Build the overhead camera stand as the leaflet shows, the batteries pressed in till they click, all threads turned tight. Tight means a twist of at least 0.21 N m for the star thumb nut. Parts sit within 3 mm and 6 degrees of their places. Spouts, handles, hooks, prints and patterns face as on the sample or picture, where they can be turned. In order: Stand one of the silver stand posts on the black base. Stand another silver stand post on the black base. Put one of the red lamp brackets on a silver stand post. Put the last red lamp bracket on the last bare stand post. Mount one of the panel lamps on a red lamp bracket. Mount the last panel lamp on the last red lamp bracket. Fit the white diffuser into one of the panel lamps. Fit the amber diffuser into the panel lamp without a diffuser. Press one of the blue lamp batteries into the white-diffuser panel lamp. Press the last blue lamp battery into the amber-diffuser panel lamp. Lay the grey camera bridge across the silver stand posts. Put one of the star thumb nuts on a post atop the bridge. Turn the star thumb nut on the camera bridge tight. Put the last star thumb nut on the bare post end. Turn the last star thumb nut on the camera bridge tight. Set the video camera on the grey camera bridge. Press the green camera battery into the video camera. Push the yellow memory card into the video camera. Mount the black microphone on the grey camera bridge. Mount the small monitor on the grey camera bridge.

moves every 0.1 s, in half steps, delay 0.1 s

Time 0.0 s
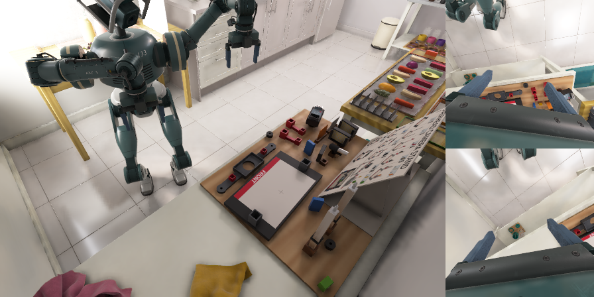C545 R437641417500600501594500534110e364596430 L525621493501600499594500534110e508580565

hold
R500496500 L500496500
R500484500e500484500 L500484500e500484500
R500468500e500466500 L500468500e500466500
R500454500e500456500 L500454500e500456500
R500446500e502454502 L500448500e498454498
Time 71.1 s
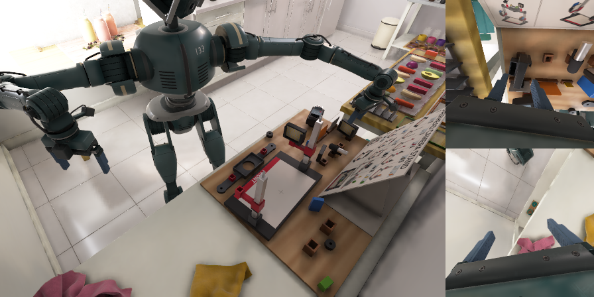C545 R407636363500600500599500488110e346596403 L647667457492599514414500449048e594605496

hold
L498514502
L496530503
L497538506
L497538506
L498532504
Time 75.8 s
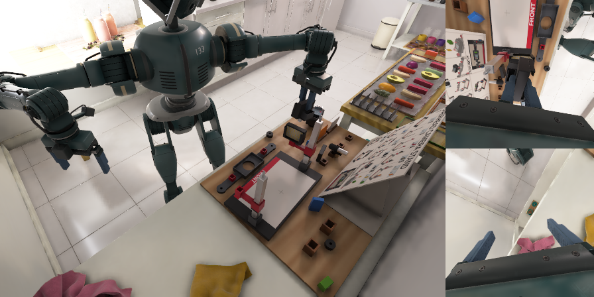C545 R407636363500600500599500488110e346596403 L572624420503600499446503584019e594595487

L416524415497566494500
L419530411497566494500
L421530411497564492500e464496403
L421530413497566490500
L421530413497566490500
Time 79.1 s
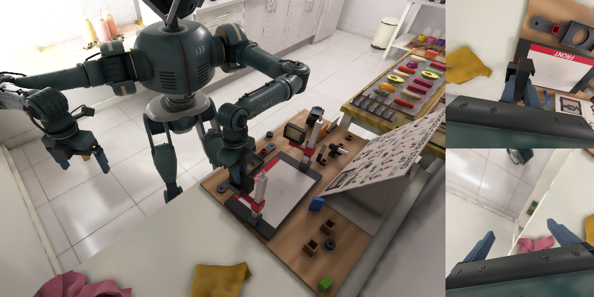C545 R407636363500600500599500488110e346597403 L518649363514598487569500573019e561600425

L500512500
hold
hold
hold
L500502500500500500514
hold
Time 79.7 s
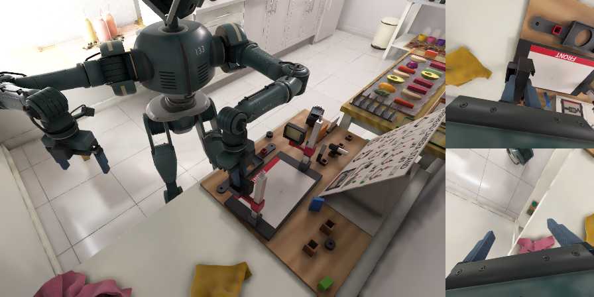C545 R407636363500600500599500488110e346597403 L518651363513598487569500573019e561601425

hold
hold
hold
hold
hold
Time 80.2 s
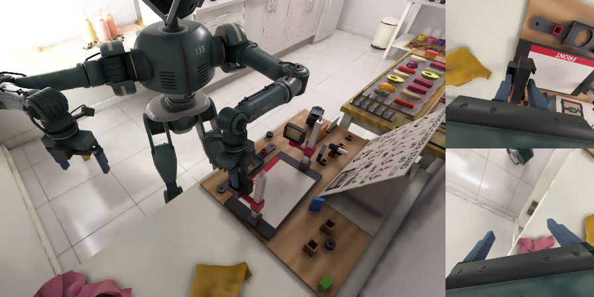C545 R407636363500600500599500488110e346597403 L518651363513598487569500573033e561601425

hold
hold
hold
hold
hold
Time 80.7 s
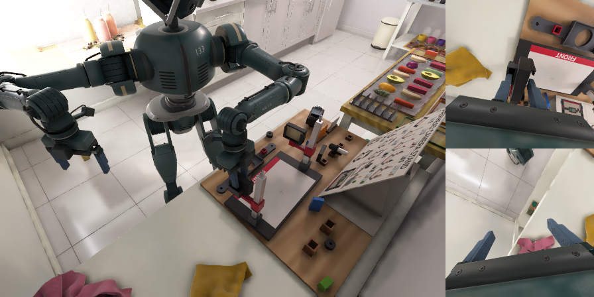C545 R407636363500600500599500488110e346597403 L518651363513598487569500573033e561601425

hold
hold
hold
hold
L500488502
L498472504
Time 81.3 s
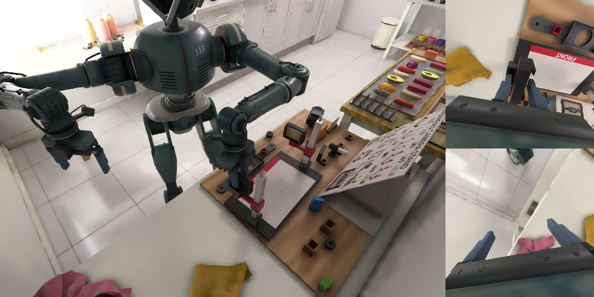C545 R407636363500600500599500488110e346597403 L518651363513598487569500573033e561601425

L493454505
L493446509
L502452518500496500500e509470509
L514464530500490502500
L536480551499484504500
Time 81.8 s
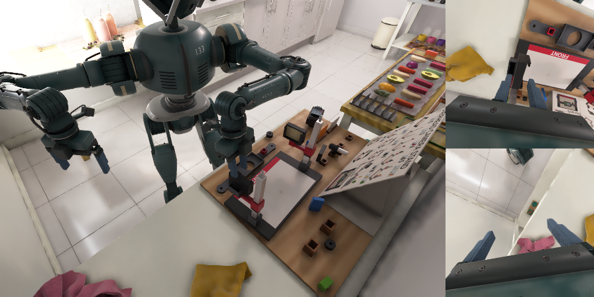C545 R407636363500600500599500488110e346596403 L518639366514598487567501574033e563594427

L557494572499476506500
L570502586499470508500
L573502592501470508500
L576502595501468508500e570506596
L576500595501468506500e565504605
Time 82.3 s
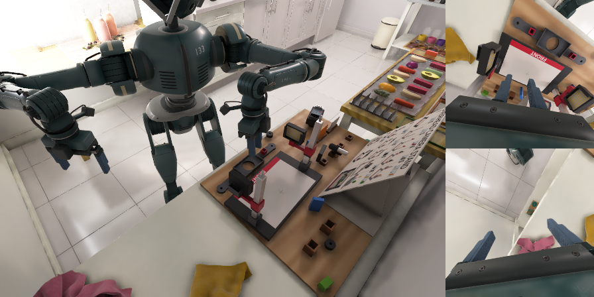C545 R407636363500600500599500488110e346596403 L532638385511599488550505587033e579596443

L576500597503468506500e554504610
L576502595503468506500
L578502595503466506500
L579504593503466506500
L581508589503468506500
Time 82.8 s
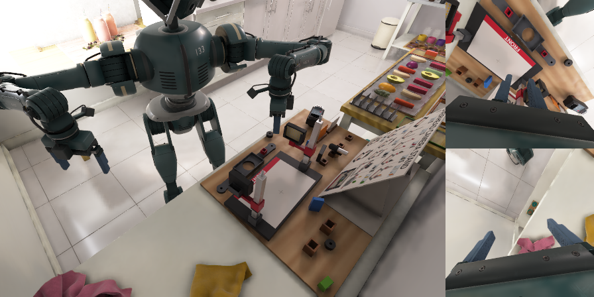C545 R407636363500600500599500488110e346597403 L553638411507599492520507598033e593598474

L586514586503468506500
L589518578503468506500
L593522573503468504500
L598528567503468504500
L601534563503468504500
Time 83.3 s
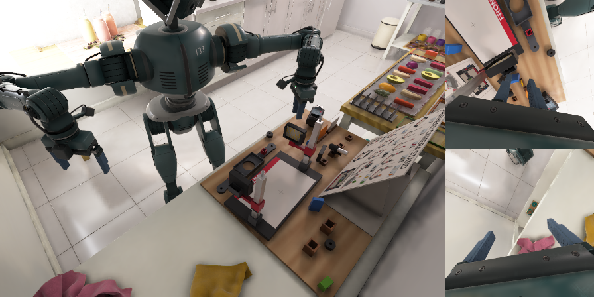C545 R407636363500600500599500488110e346597403 L579643436502600496487505599033e591602512

L601536560504468502500
L597534557504470502500
L599536557504470502500
L599536557504470502500
L601536558504468502500
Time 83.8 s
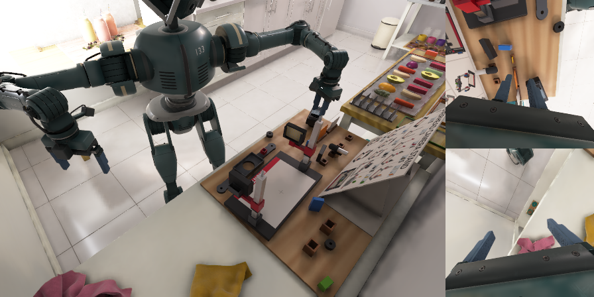C545 R407636363500600500599500488110e346597403 L604651451499600499461501592033e587601524

Re498500500 L599536557504468502500e500506502
L594534555506470503500
L587532548504474501500
L566540537504480501500
L541544524502486500500
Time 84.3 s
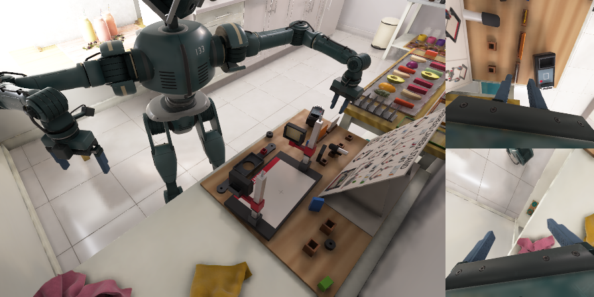C545 R407636363500600500599500488110e346597403 L630661466496600502436496577033e587602524

L521538511
L506526503
L498514498
hold
hold
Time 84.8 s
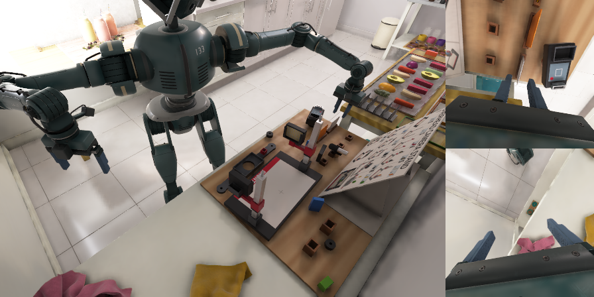C545 R407636363500600500599500488110e346597403 L636670470496600503432495573033e588602522

hold
hold
L498498498
L495496495500502500500
hold
L498498498
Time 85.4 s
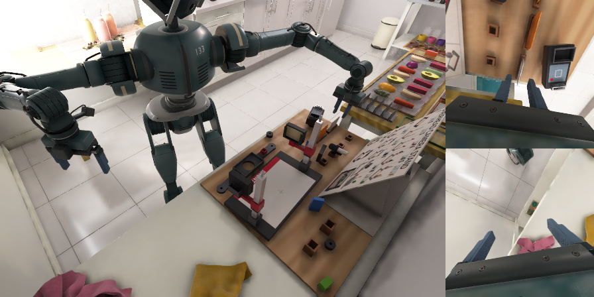C545 R407636363500600500599500488110e346597403 L635669469496600503432495573033e588602522

hold
hold
hold
L500514502500502500494
L499528504
L498536502
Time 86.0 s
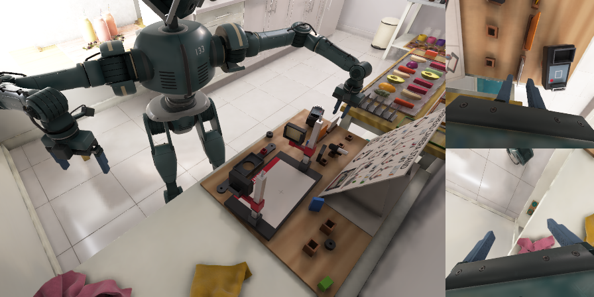C545 R407636363500600500599500488110e346597403 L635672469496600503433495574027e588602521

L496536501
L498532502
L498524502
L498514500
L500504500
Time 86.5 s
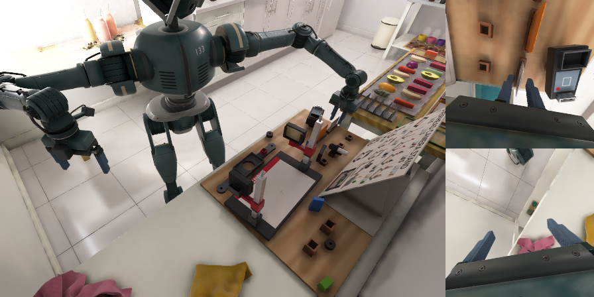C545 R407636363500600500599500488110e346597403 L634679469496600503433495574027e588603520

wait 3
L500500500500500500497
hold
hold
L500500500500500500497
hold
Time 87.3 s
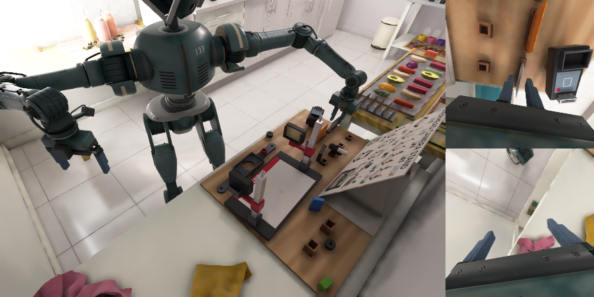C545 R407636363500600500599500488110e346597403 L635679469496600503433495574024e588603520

L500500500500500500497
hold
L500500500500500500497
hold
L500500500500500500497
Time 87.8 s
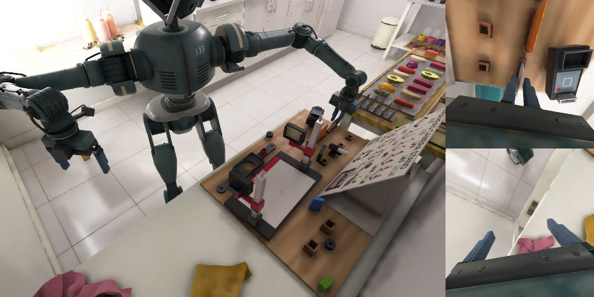C545 R407636363500600500599500488110e346597403 L635679469496600503433495574015e588603520

hold
L500500500500500500497
hold
L500500500500500500497
hold
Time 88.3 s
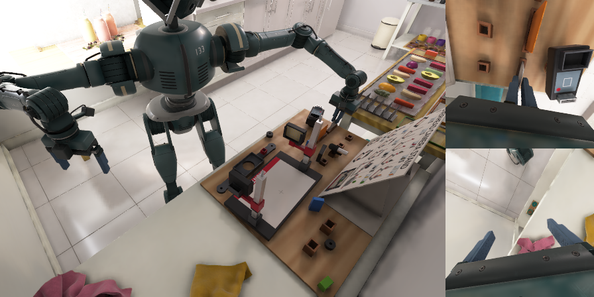C545 R407636363500600500599500488110e346597403 L635679469496600503433495574008e588603520

hold
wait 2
L500486498
L500468498
L498448500500504498500
L494434501500512498500
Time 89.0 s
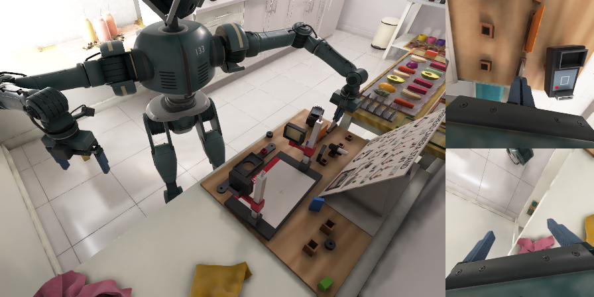C545 R407636363500600500599500488110e346597403 L635676469496600503433495574002e588603521

L473418505498534500500
L453406508496558499500e478496546
L437402504496574498500e474502545
L428408495496578498500e480504534
L419418471496574499500
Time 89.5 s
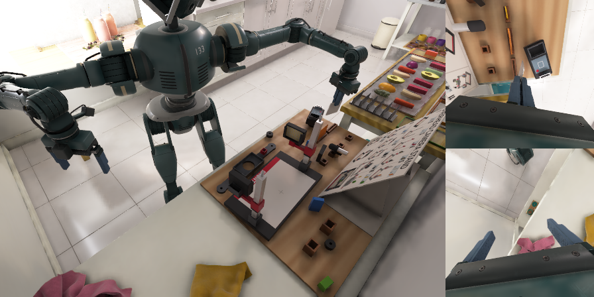C545 R407636363500600500599500488110e346597403 L625653470499600501467499594002e583601530

L416434449498564500500
L414452428498554500500
L416466418498546500500
L417472411500542500500
L417474409500538498500
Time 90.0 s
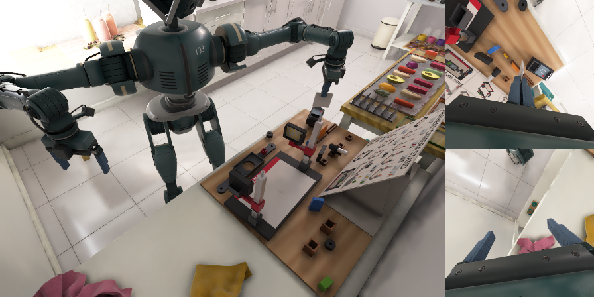C545 R407636363500600500599500488110e346596403 L600636453502600498528501596002e587601522

L417476409498536500500
L419478411498534500500
L423478413498534498500
L426480418498532498500e513484401
L438484431500528500500
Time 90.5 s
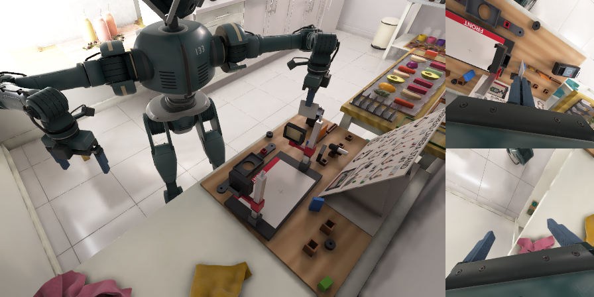C545 R407636363500600500599500488110e346596403 L580630431503600497556500583002e594601501

L451490445500522500500
L470504466498512500500
L486514484498506500500
hold
L500504500
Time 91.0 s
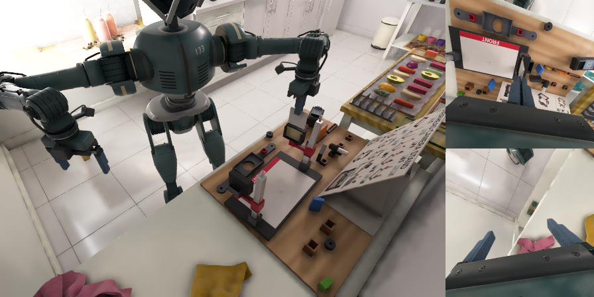C545 R407636363500600500599500488110e346596403 L569629418504600496569500572002e594598485

hold
hold
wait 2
L498504502
L498508504
L500508502
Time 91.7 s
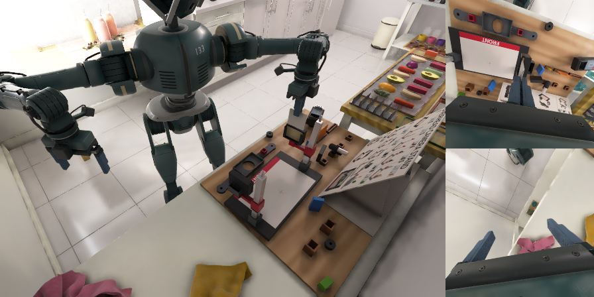C545 R407636363500600500599500488110e346596403 L569630419503600496569500572002e594599486

L500508500500500498500
L500512500
L500514500
L502514500
L502514502
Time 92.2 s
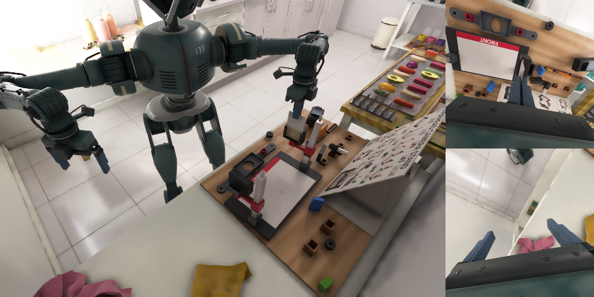C545 R407636363500600500599500488110e346596403 L569634419504600496569500572002e595600487

L502516502
L502518500
L502522500
L502528500
L502532498
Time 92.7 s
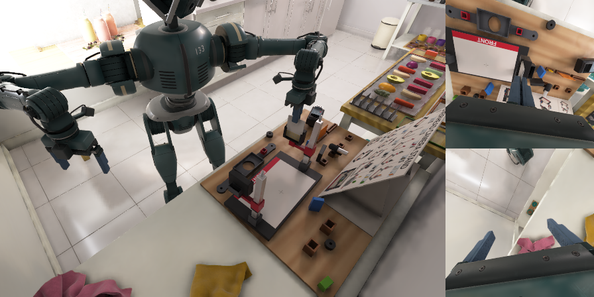C545 R407636363500600500599500488110e346596403 L569638419505600496569500572002e595601488

L502530498
L502526500
L502522500
L502518500
L500514498
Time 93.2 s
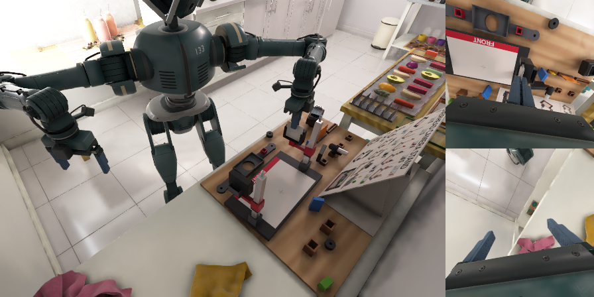C545 R407636363500600500599500488110e346596403 L570645419504600496569500572002e595603489

L500508498
hold
hold
L502504500500500500514
hold
hold
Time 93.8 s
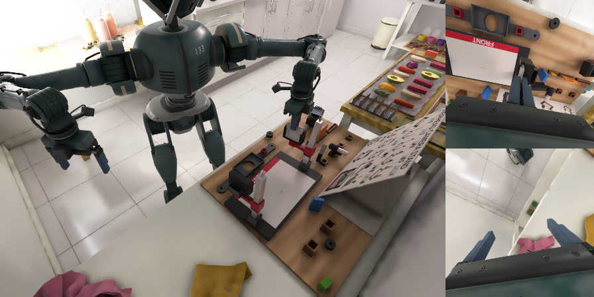C545 R407636363500600500599500488110e346596403 L570646419504600496569500572007e595603489

hold
hold
hold
L500490500
L500474500
L498456500
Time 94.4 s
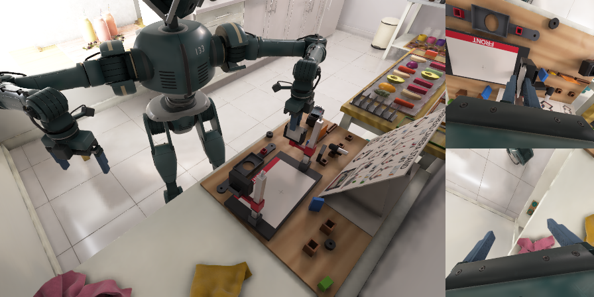C545 R407636363500600500599500488110e346596403 L570644419504600497569500572016e595603489

L496446501
L496456501
L498472500
L500486500
hold
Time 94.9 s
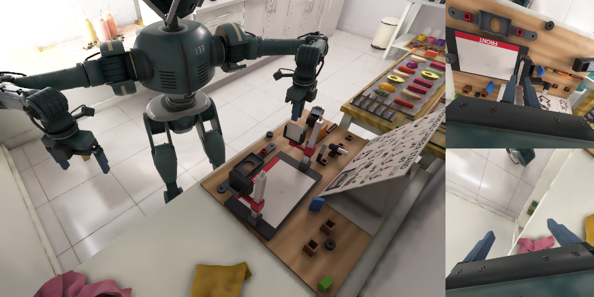C545 R407636363500600500599500488110e346596403 L569634419504600496569500572016e595601487

hold
hold
B500498502
B501493506
B503486512
B504479518
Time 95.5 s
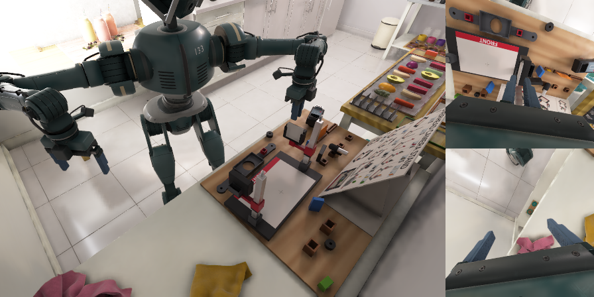C545 R407635362500600500599500489110e346596402 L568634420504600496568500573016e593600487

B505473523
B506469526
B507468528
B507469528
L502500500 B507470526
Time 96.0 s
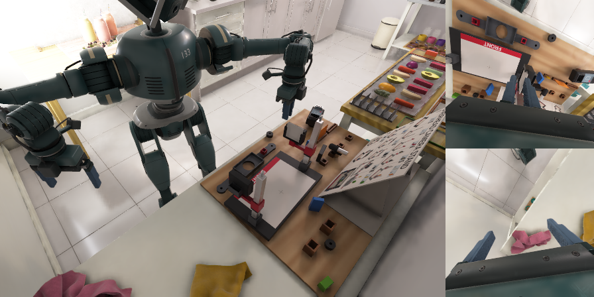C545 R405636346500600500600500499110e340596379 L559634421505600497560500580016e577600491

B505474522
B504480518
B503486513
B501493506
hold
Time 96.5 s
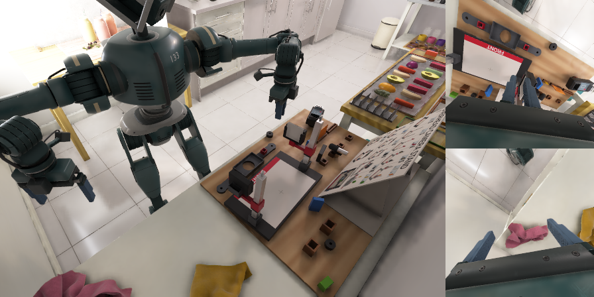C545 R405636337500600500600500505110e338596367 L554633421505600497555500583016e568600492

hold
hold
hold
hold
hold
L513500508500492500511
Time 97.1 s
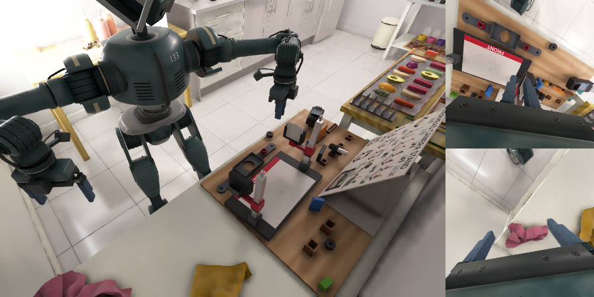C545 R405636338500600500600500505110e338596367 L554633421505600497555500583016e568600492

L532504516500480502500
L558510532498464502500
L583520545498450502500
L598532553498442502500
L604542556498436504500
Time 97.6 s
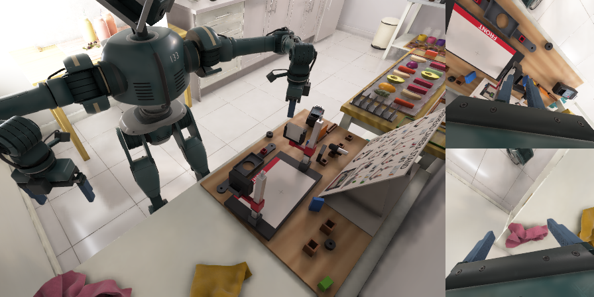C545 R405636338500600500600500505110e338596367 L572638431504600497522502598027e565602504

L604550556500436502500
L600554553500440502500
L598556551498440502500
L600558553500438502500
L598558553500440500500
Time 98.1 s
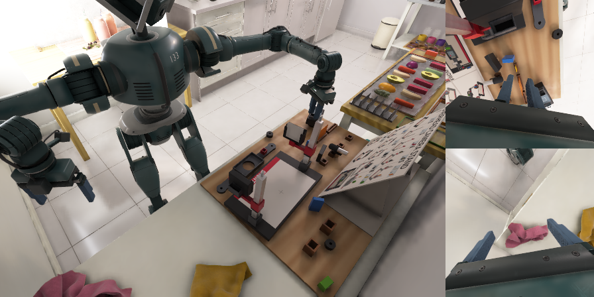C545 R405636338500600500600500505110e338596367 L597651444502600498468503595027e562603511

L593558548500444500500
L572556538500456500500
L548552522500472500500
L525542509500486500500
L510530501
